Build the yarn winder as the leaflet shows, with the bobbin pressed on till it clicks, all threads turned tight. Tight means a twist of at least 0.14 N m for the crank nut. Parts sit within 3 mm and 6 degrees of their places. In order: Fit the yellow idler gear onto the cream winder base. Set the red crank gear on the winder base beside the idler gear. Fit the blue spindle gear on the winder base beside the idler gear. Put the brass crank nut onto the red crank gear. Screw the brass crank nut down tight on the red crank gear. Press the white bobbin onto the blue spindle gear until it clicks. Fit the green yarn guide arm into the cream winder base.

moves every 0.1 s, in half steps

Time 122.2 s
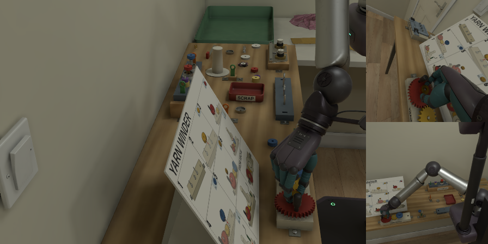C529 R552650449499600499425499434010t515529624i515564625m507545562r490542557l478542551e581539536

R504498500500512500500
R503498502500524500500r499501499
R503498502500534500500
R503498502500538500500
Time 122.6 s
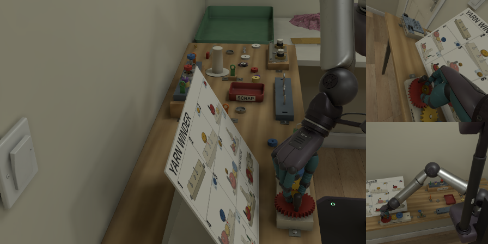C529 R552650449499600499416499445010t514529624i515564626m507545562r489542556l478542551e583540534

R501498503500540500500
R501498503500540500500t503511497i501488497r500501500
R501498503500540500500t505510498i501490497
R503496502500538500500t505509498i501491498
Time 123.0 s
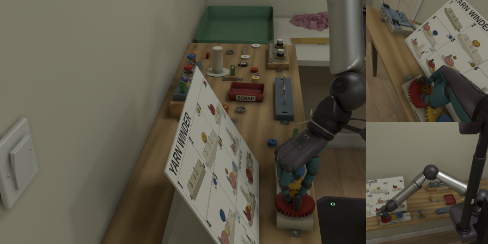C529 R552650449500600499406499466010t512529624i515564625m507545562r490543556l478542551e586542530

R503498502500538500500t505510497i501490497
R503498502500532500500t506512497i502489497
R503498502500524500500t506513497i502487496
R502496501500516500500t506514497i502487496
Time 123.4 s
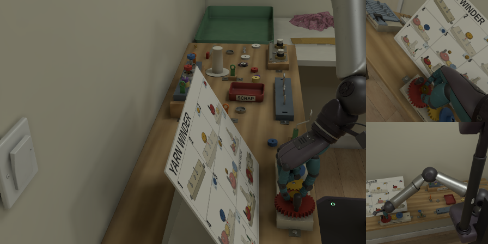C529 R552650450500600499401500483010t513530624i516564625m507545562r490543556l478542551e588544528

R503498499500514500500
R503498499500512500500
R503498499500512500500
R502496501499512502500
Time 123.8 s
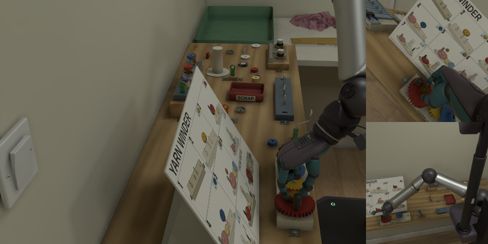C529 R552650450500600500400500491009t513530624i515564625m507545562r490543556l478542551e589545527

R502498501499514502500
R502498501500514500500
R502498501500514500500t507513496
R503498499498512499500
